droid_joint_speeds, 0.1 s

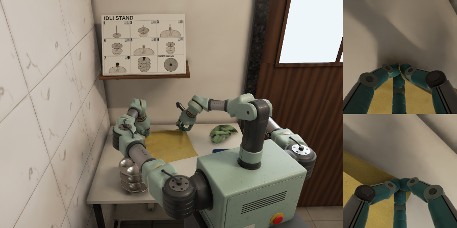R joints 89 17 -96 67 -129 69 -48, 723 -63 96, 51 14 -85, -2 -99 -17, 0, tips 0 -6 147, 6 2 146, -10 6 148. L joints 91 19 -98 49 -104 71 -23, 739 145 96, 35 -20 -91, 76 -51 40, 0, tips 0 9 148, 5 -4 149, -5 -5 148. Torso joints 308. Base. Camera -492 425 959, 81 -28 -51, -34 -94 -2

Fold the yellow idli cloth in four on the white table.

[-0.03, -0.04, 0.01, -0.11, 0.03, -0.04, -0.06, 0.96, 0.000, 0.000, 0.000, 0.000, 0.000, 0.000, 0.000, 0.000, 0.000, -0.03, -0.04, 0.01, -0.07, 0.01, -0.02, -0.04, 0.91, 0.000, 0.000, 0.000, 0.000, 0.000, 0.000, 0.000, 0.000, 0.000, 0.000, 0.000, 0.000, 0.00]
